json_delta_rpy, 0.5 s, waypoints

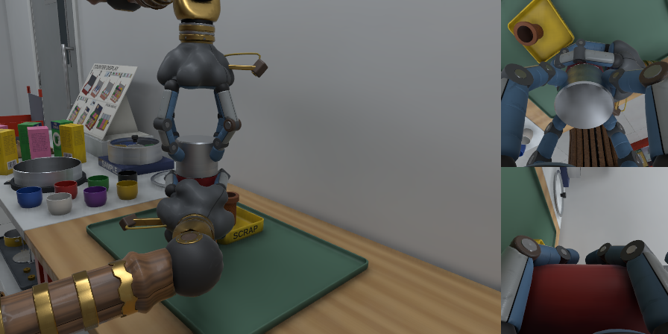R 636 0 113, 23 97 0, 67 -16 72, 24, tips 0 -23 171, 17 -1 170, -1 20 171, -16 1 171. L 622 -56 217, 0 -1 -100, 57 -82 0, 69, tips 0 44 178, 45 0 178, 0 -44 177, -44 0 177. Camera 490 -713 370, 33 91 -27, 94 -33 4

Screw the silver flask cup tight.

{"right": {"position": {"x": 0.0, "y": -0.1, "z": 0.1}, "rotation": {"roll": 0.1, "pitch": 0.2, "yaw": 0.1}, "grip": 0.04, "thumb": {"thumb_x": -3.0, "thumb_y": 16.1, "thumb_z": -9.2}, "index": {"index_x": -20.6, "index_y": 17.5, "index_z": -11.9}, "middle": {"middle_x": 18.0, "middle_y": -16.4, "middle_z": -8.5}, "ring": {"ring_x": 16.5, "ring_y": -18.5, "ring_z": -9.5}}, "left": {"position": {"x": 0.1, "y": -0.6, "z": 1.2}, "rotation": {"roll": 0.0, "pitch": 0.2, "yaw": -16.0}, "grip": 0.28, "thumb": {"thumb_x": 0.0, "thumb_y": -23.8, "thumb_z": -11.0}, "index": {"index_x": -36.1, "index_y": 1.3, "index_z": -18.0}, "middle": {"middle_x": 0.4, "middle_y": 33.8, "middle_z": -16.0}, "ring": {"ring_x": 33.9, "ring_y": 0.7, "ring_z": -16.0}}}
